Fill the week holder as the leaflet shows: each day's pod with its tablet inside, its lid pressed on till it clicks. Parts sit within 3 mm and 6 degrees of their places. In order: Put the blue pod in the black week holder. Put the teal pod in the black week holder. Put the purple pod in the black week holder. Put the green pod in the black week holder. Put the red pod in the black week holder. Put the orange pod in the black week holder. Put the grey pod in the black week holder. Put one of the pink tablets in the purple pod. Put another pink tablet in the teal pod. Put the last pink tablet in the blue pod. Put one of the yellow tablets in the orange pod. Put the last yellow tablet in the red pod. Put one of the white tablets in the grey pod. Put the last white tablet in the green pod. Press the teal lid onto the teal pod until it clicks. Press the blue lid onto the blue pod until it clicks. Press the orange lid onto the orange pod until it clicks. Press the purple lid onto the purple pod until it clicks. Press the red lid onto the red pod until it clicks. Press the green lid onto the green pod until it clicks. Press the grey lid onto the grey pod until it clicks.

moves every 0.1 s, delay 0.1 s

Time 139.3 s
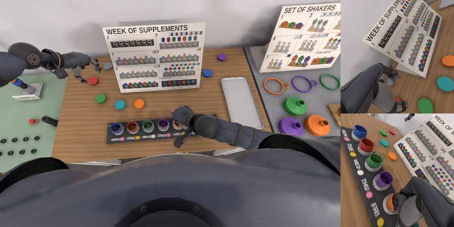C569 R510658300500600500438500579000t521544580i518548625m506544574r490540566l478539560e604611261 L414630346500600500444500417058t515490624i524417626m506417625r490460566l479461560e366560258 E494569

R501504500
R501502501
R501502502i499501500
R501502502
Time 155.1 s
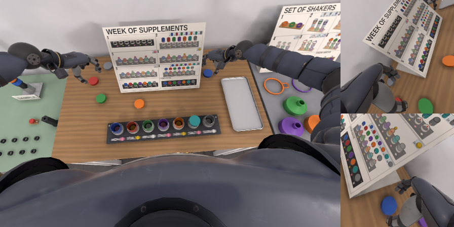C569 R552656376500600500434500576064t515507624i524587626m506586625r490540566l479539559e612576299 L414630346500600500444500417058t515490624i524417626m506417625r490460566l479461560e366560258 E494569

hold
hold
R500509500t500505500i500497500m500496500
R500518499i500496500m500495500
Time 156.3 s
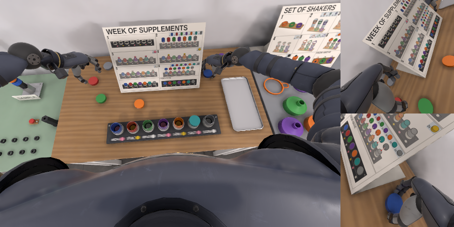C569 R553664376500600500435500576048t515513624i524575626m506577625r490540566l479539559e609580300 L414630346500600500444500417058t515490624i524417626m506417625r490460566l479461560e366560258 E494569

R501498499t501523496i499492498m500489497r500500498l500500498
R503491496t503535491i498486496m500484495r500500497
R507482492t503536490i498483496m500483495r500500497l501500497
R514480481t503536490i498482496m500482495r500500497
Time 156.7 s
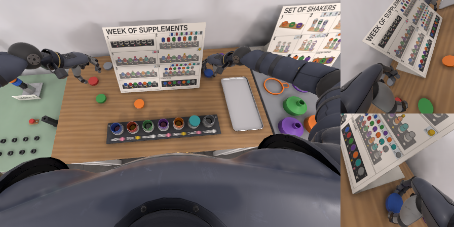C569 R554661374500600500435500576043t515517624i524575625m506575625r490540563l479539558e611579299 L414630346500600500444500417058t515490624i524417626m506417625r490460566l479461560e366560258 E494569

R519482469500499500500r500500497l501501498
R515484460500497500500r500500497l500500498
R506483455500496500500t503536489r500500497l500500498
R490485455499495500500
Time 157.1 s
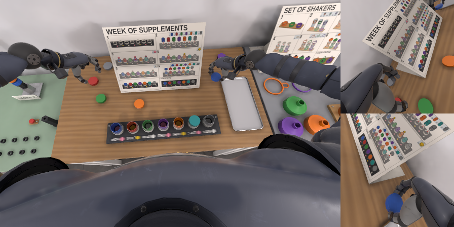C569 R560653360500600501433499574043t515516624i524574625m506575625r490540560l479539555e622572289 L414630346500600500444500417058t515490624i524417626m506417625r490460566l479461560e365560258 E494569

R476488459499494500500r500501498l500501498
R465491465499494500500e501499498
R459493471499493500500
R455494475499493500500t504536489m499482494r499501498l500501499
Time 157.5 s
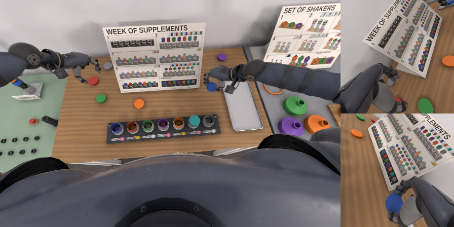C569 R549648343500600500427500568043t515517624i524574625m506575625r490541558l479540553e627569283 L414630346500600500444500417058t515490624i524417626m506417625r490460566l479461560e366560258 E494569

R454496477499493500500
R453497479500493501500
R452498480500494501500r500502499l500501499
R452498480500494500500
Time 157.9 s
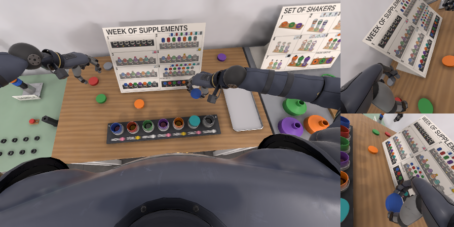C569 R528647333500600500420500560043t516517624i524575625m506575625r490542556l478541552e620576288 L414630346500600500444500417058t515490624i524417626m506417625r490460566l479461560e366560258 E494569

R452499480500493500500e472521520
R453499481500493500500e469519521
R453499481500494500500
R453500480500494500500
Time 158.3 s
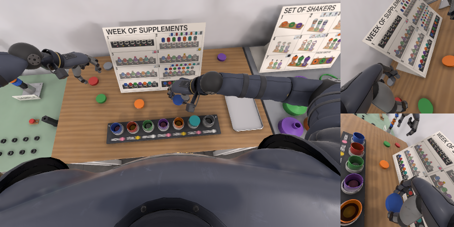C569 R507646324500600500414500552043t516517624i524575625m506575625r490543556l478542551e608586297 L414630346500600500444500417058t515490624i524417626m506417625r490460566l479461560e366560258 E494569

R453501479500493500500
R453501478500493500500
R453501478500494500500
R453501479500494501500e456514510
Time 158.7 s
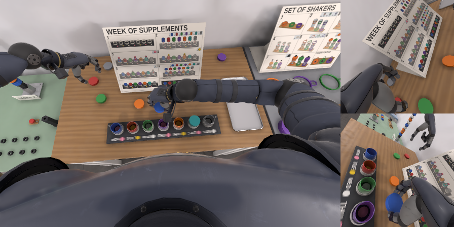C569 R485646315500600500410501543043t516517624i524575625m506575625r490543556l478542551e591595303 L414630346500600500444500417058t515490624i524417626m506417625r490460566l479461560e366560258 E494569

R453501478500494501500e455511509
R454501478501494500500
R454501478500494500500
R453501479500495500500
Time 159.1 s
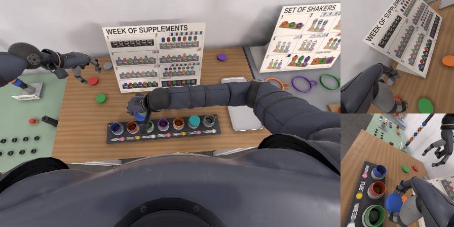C569 R465647305500600500406500534043t516517624i524575625m506575625r490543556l478542551e570601307 L414630346500600500444500417058t515490624i524417626m506417625r490460566l479461560e366560258 E494569

R453501480500495501500
R457501482500495501500t502536489
R463501485500496500500e462499497
R473503490500497500500
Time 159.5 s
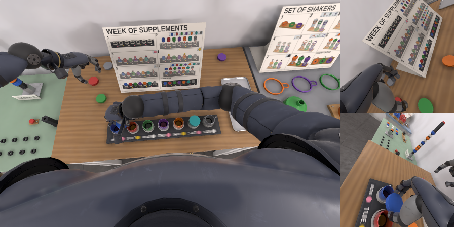C569 R445648297500600500404501527043t516517624i524575625m506575625r490543556l478542551e550604305 L414630346500600500444500417058t515490624i524417626m506417625r490460566l479461560e366560258 E494569

R483505495
R492504498
hold
hold
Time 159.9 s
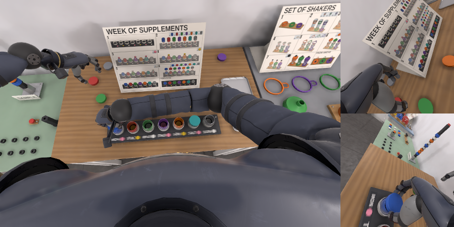C569 R438649294501600500403501525043t515517624i524575625m506575625r490543556l478542551e541603304 L414630346500600500444500417058t515490624i524417626m506417625r490460566l479461560e366560258 E494569

hold
R501503499
R502507498
R502509499
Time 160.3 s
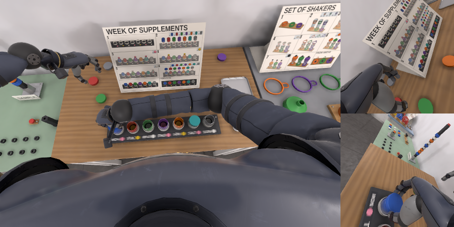C569 R438650294500600500403500525043t515517624i524575625m506575625r490543556l478542551e541604304 L414630346500600500444500417058t515490624i524417626m506417625r490460566l479461560e366560258 E494569

R501509500
R500509500
R500509500
R500508500
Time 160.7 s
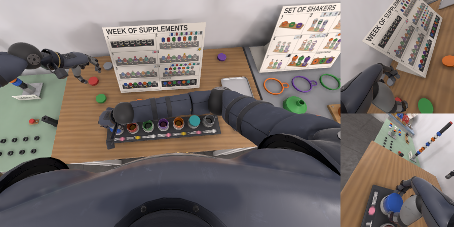C569 R438654294500600500403500525043t515517624i524574625m506575625r490543556l478542551e541605302 L414630346500600500444500417058t515490624i524417626m506417625r490460566l479461560e366560258 E494569

R501509500
hold
R501508501
hold
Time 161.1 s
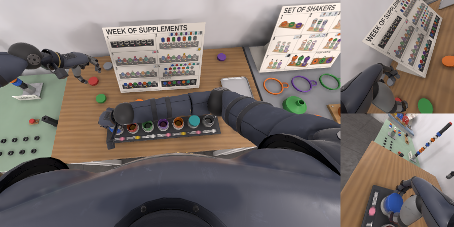C569 R438655294499600500403499525043t515516624i524574625m505574625r490543556l478542551e541606302 L414630346500600500444500417058t515490624i524417626m506417625r490460566l479461560e365560258 E494569

hold
R501506501t501519497i499492499m500491498
R501505501t501500500i500499500m500499500
R501503500t500499500i500501500m500501500
R502501500t500498500i500503500m500503500
R502500500t500497500i500504500m500504500
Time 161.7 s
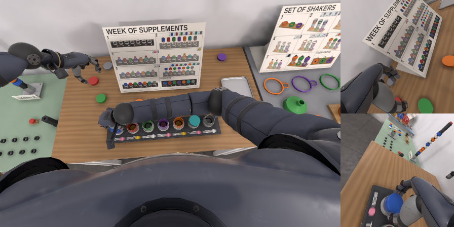C569 R438655294500600500403500525047t515514624i524575625m505575625r490543556l478542551e541606302 L414630346500600500444500417058t515490624i524417626m506417625r490460566l479461560e366560258 E494569

R501496500t500493500i500508500m500508500r500499502l500499501
R501487501t500493500i500509500m500509500r500496504l501498505
R502480504500501500500t500496500m501506500r500499505l500499503
R510481515500503500500r500499503l501499505
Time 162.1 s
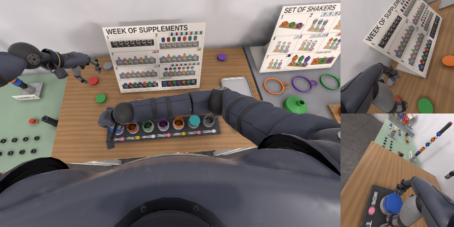C569 R438652294500600500403500525061t515508624i524583625m506584625r490541558l478541553e541605303 L414629346500600500444500417058t515490624i524417626m506417625r490460566l479461560e365560258 E494569

R518486528500503500500r500501504l501499504e519489514
R524493537500503500500t500501500e525488515
R527498541500503500500r500501503l500499502e528489512
R527504541500503500500r500500502e528491509
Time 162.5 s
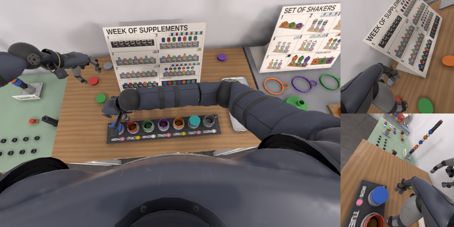C569 R446646305500600500404500529064t515507624i524586625m506586625r490541563l479539558e549601308 L414630346500600500444500417058t515490624i524417626m506417625r490460566l479461560e366560258 E494569

R526508540500504500500l500500501e526492507
R523512536500504500500r500499501
R520516530500503500500r500499501
R513519519500502500500
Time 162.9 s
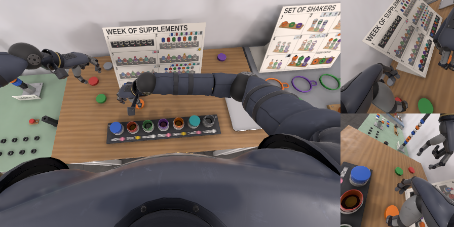C569 R457649323500600500406500535064t515507624i524586625m506586625r490541565l478539559e560598311 L414630346500600500444500417058t515490624i524417626m506417625r490460566l479461560e366560258 E494569

R506518509501502500500
R502511502
hold
R500500500
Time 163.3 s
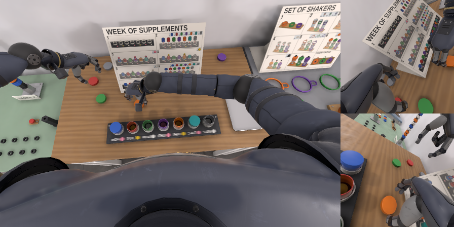C569 R460656328500600500407500537064t515507624i524586625m506586625r490540566l478539559e562599310 L414630346500600500444500417058t515490624i524417626m506417625r490460566l479461560e366560258 E494569

hold
R500501500t500504500i500495500m500496501
R499509499t500505500m500495501
R499518499t500505500i500495500m500495500
R500518500t500504500i500495500m500495500
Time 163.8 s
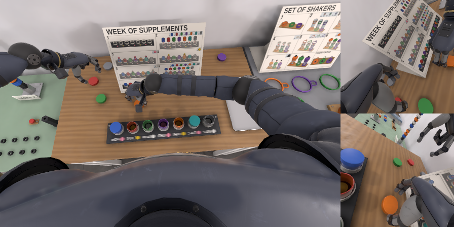C569 R460659328500600500407500537056t515511624i524582625m506582626r490540566l478539559e562600309 L414630346500600500444500417058t515490624i524417626m506417625r490460566l479461560e366560258 E494569

R501513500t500504500i500495500m500495500
R501508500t500504500i500495500m500495500
Rt500504500i500495500m500495500
Rt500506499i500498500m500497499
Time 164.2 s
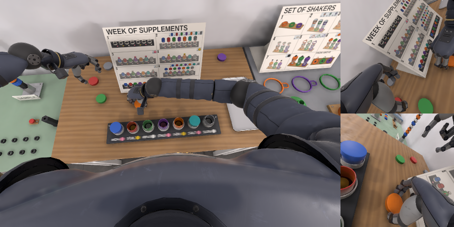C569 R460664328500600500407500537047t515514624i524576625m506576626r490540566l478539559e561602307 L414630346500600500444500417058t515490624i524417626m506417625r490460566l479461560e366560258 E494569

Rt501520497i499492499m500492498r500500498l501500498
Rt502533492i498486497m499486495r500500497
Rt503535490i498483496m499484495r500500497l501500497
R500499500t503536489i498481496m499481494r500500497
R501490500500501500500m500481494r500500497l501500498
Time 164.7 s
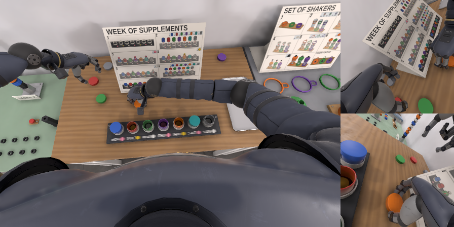C569 R460664328500600500407500537043t515517624i524575625m505576625r490540563l479539557e561602307 L414630346500600500444500417058t515490624i524417626m506417625r490460566l479461560e366560258 E494569

R503480499r500500497l500500498
R510474494500501500500r500500497l500500498
R519473488499501500500
R529476484499502500500r500501498l500501498e531493500
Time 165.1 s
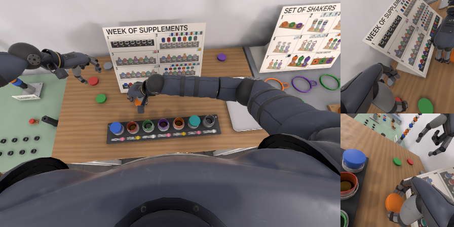C569 R464655326500600500408500538043t515517624i524575625m506576625r490540559l479539554e565600308 L414630346500600500444500417058t515490624i524417626m506417625r490460566l479461560e366560258 E494569

R536479481e537493496
R539483479500501500500e539494492
R540487477500501500500r499501498l500501499e540494488
R540491476500502499500
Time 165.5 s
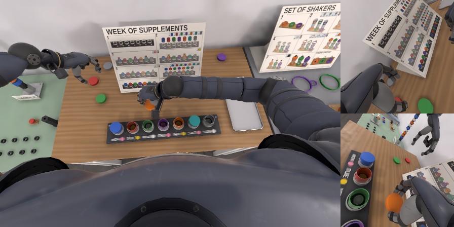C569 R479646318499600500409499541043t515517624i524575625m506576625r490541558l479540552e580597306 L414630346500600500443500417058t515490624i524417626m506417625r490460566l479461560e366560258 E494569

R541493477
R541496477499501500500r500502499l500501499
R540499477499501500500
R537503479500502499500
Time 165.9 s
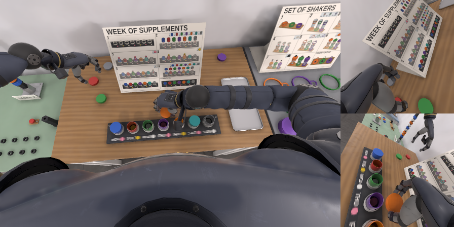C569 R498644307499600500410499543043t515517624i524575625m506576625r490543556l478542551e599595298 L414630346500600500444500417058t515490624i524417626m506417625r490460566l479461560e366560258 E494569

R532507483
R520512489499501500500
R510514494
R504510498
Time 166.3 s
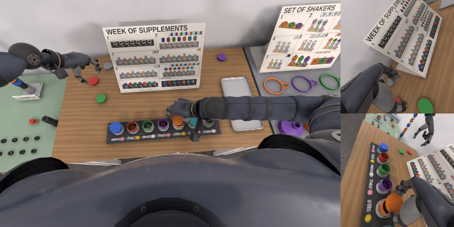C569 R509648301500600500411500545043t515517624i524575625m506576625r490543556l478542551e611591288 L414630346500600500444500417058t515490624i524417626m506417625r490460566l479461560e365560258 E494569

hold
hold
hold
R500503499
R500507498
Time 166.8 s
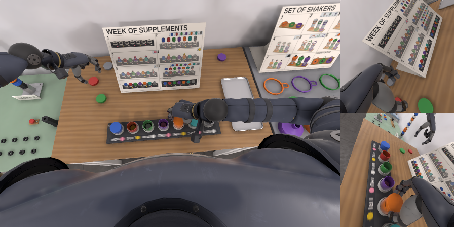C569 R510649301500600500411500545043t515517624i524575625m506576625r490543556l478542551e612591287 L414630346500600500444500417058t515490624i524417626m506417625r490460566l479461560e366560258 E494569

R500509499
R500509500
R500509500
R500509500
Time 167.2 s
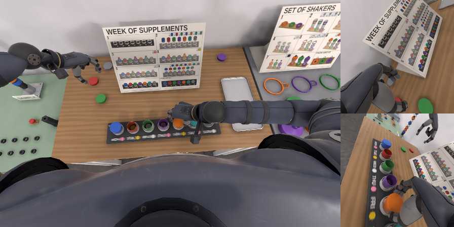C569 R510653300500600500411500545043t515517624i524575625m506576625r490543556l478542551e612593286 L414630346500600500444500417058t515490624i524417626m506417625r490460566l479461560e366560258 E494569

R500508500e499501500
R501509499e499501500
R501508500e499502499
Re499502499
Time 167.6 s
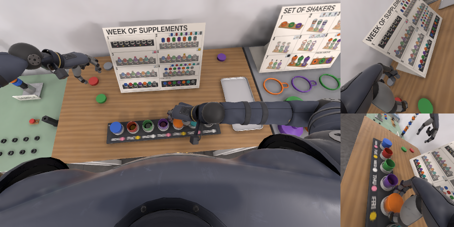C569 R509655301499600500410499545043t515517624i524574625m506575625r490543556l478542551e611593286 L414630346500600500444500417058t515490624i524417626m506417625r490460566l479461560e365560259 E494569

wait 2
R501506500t501519497i499491499m500491498
R501504500t500501500i500500501m500499500
R501503500t500499500i500501500m500501500
R501501500t500498500i500502500m500502500
R501499500t500497500i500503500m500503500
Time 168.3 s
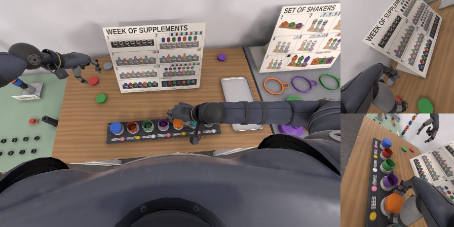C569 R510655301500600500411500545046t514515624i524576626m505576625r490543556l478542551e611593286 L414630346500600500444500417058t515490624i524417626m506417625r490460566l479461560e366560258 E494569

R501496500500501500500t500493500i500508500m500508500r500499502l500499501
R502487500500503500500t500492500i500510500m500510501r500496503l501498505
R504479503500506500500t500495500i499507500m501506501r500499505l500499503
R515479512501509500500t501499500i499502500m501502500r500499503l501499505
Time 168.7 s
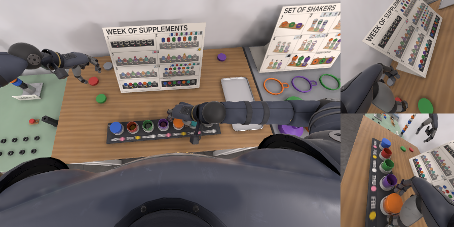C569 R510652300500600500412500547061t514508624i524584626m505584625r490541558l478541553e612593286 L414630346500600500444500417058t515490624i524417626m506417625r490460566l479461560e366560258 E494569

R527483521500511500500r500501505l501499504
R536487527500511500500l501499504
R539490532500511500500r500501503l500500502
R539493536500512500500r500500502l500500501
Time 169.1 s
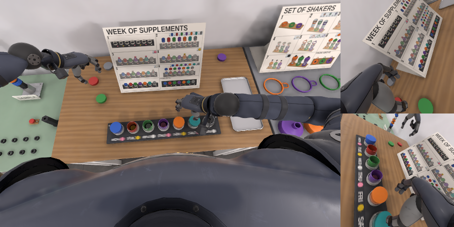C569 R521644309500600500420500560064t515507624i523586626m506586625r490541563l479539558e620584283 L414630346500600500444500417058t515490624i524417626m506417625r490460566l479461560e366560258 E494569

R538496537500512500500
R537497538500511500500r500499501
R536498540500511500500r500499501
R534499541500512500500e505485501
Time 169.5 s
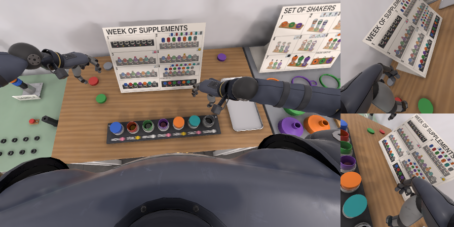C569 R538642325500600500432500573064t515507624i523586626m506586625r490541565l479539559e627573278 L414630346500600500444500417058t515490624i524417626m506417625r490460566l479461560e366560258 E494569

R533500542500512499500
R531500544501511499500
R529501544501511500500
R527502545500512500500
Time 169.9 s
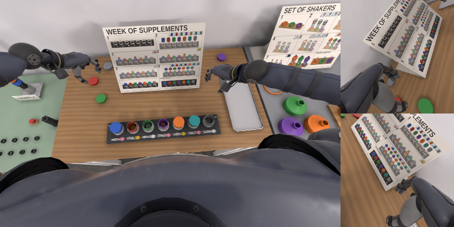C569 R552642344500600500446500584064t515507624i523586626m506586625r490540566l479539559e628569279 L414630346500600500444500417058t515490624i524417626m506417625r490460566l479461560e366560258 E494569

R525503547500512500500
R523504548501512500500
R521504548501511500500
R519505549500511499500
